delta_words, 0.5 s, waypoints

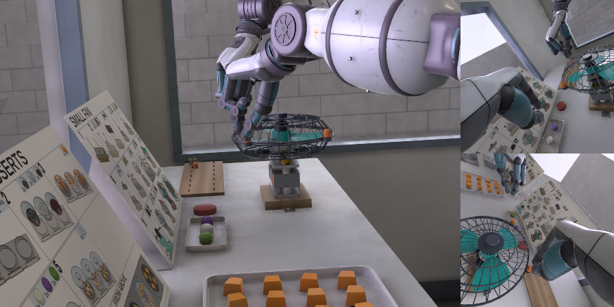R 12 180 1416, 1 100 0, -67 1 -74, 0, tips 20 47 153, 26 64 155, 9 54 92. L 13 180 1120, -22 94 27, 59 35 -73, 0, tips 21 -44 153, 24 -72 155, 8 -54 93. Base. Camera 386, -1 20 98, 100 5 0

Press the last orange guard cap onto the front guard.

R left 39 down 45 away 80 cw 32 open 13t501488500i498519501m500500500 L right 0t500500500 B500500500
